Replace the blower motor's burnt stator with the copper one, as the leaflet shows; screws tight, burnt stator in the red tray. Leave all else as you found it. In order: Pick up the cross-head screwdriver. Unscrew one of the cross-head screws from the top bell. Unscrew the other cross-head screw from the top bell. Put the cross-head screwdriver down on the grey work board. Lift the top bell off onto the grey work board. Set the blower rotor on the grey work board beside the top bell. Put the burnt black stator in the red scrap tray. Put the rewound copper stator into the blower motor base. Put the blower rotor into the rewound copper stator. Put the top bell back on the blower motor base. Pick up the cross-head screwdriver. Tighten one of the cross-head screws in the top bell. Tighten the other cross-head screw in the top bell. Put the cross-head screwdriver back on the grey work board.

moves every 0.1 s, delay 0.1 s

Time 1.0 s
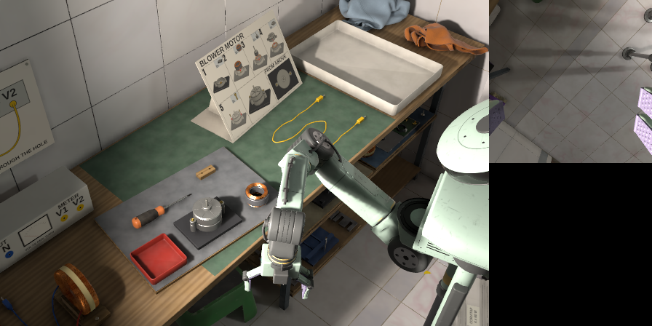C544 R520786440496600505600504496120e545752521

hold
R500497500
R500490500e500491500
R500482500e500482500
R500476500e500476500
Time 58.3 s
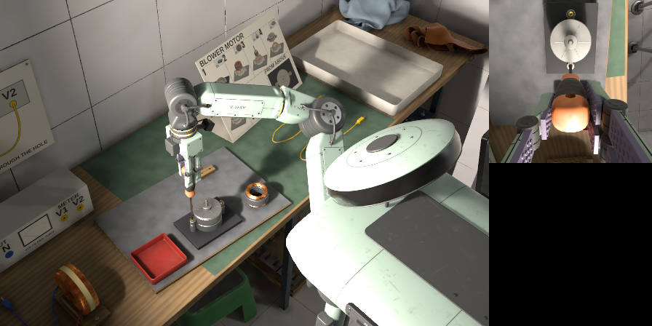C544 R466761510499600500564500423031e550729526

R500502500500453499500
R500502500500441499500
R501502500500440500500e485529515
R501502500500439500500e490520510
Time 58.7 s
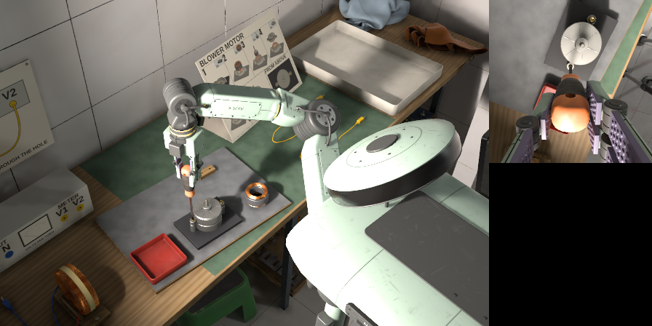C544 R466761510500600499594500466031e547735530

R501502500500439500500e496509504
R501502500500439500500e500503501
R501502500500439500500e502500500
R501502501500440499500e502499500
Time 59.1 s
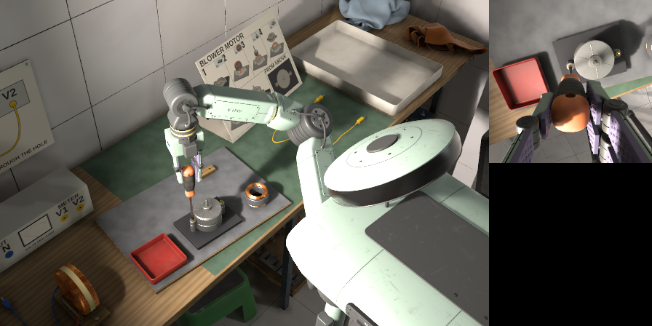C544 R466761510500600500587500549031e544740532

R501502501500440499500e500502501
R501502501500440499500e501500500
R500502501500440499500e502498499
R500502501500439499500e500500500
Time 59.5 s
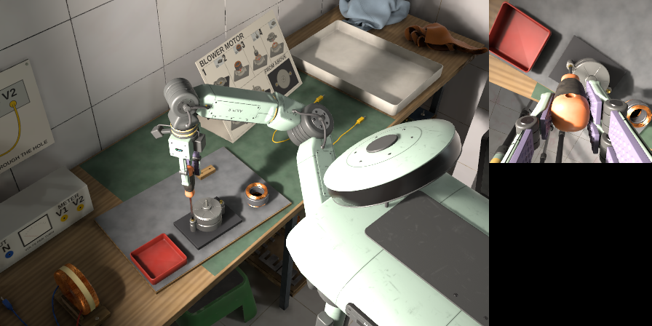C544 R466761510500600500520500598031e544740532

R500502501500439500500e500501501
R500502501500440500500e502499500
R500502501501440500500e499503501
R499502501501439500500e499503501
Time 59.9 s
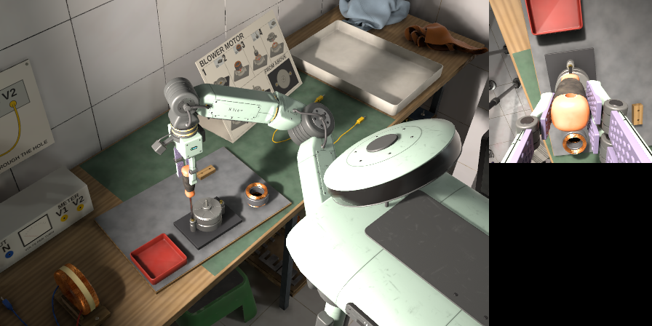C544 R466761511500600500439500579031e545739532

R499502502500439499500e500500500
R499502501500439499500e499500500
R499502500501440500500e500501500
R499502500501439500500e501498499
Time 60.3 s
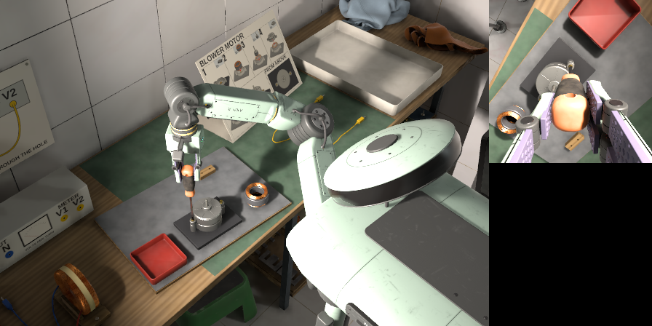C544 R466761511500600500400500505031e544740532

R499502500500440500500e498502501
R499502500500439500500e499502501
R498502500501439500500e500500500
R499502500500441500500e498503501
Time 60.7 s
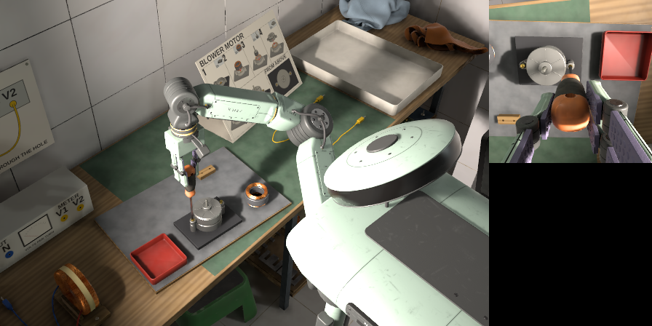C544 R466761511500600500432500427031e544740532

R499502499500443500500e494509504
R499500500500464500500
R500497500500489500500
R500497500500521500500e508487494
